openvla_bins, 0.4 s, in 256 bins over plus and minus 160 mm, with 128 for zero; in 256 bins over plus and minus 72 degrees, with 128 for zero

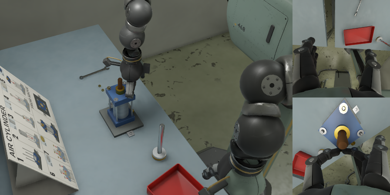R -49 -19 1179, -3 69 72, 15 -71 69, 4, tips 0 -12 129, 23 89 140, 0 10 131, -23 87 140. L 170 217 710, -3 69 72, -47 -65 60, 126, tips 0 76 145, 23 -74 147, 0 -74 147, -23 -74 147. Base. Camera 996, 4 -69 -72

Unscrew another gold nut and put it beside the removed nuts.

128 127 127 130 83 82 1 128 128 128 128 128 128 128 128 128 128 123 130 128 128 128 128 128 128 255 128 128 128 128 128 128 128 128 128 128 128 128 128 128 128
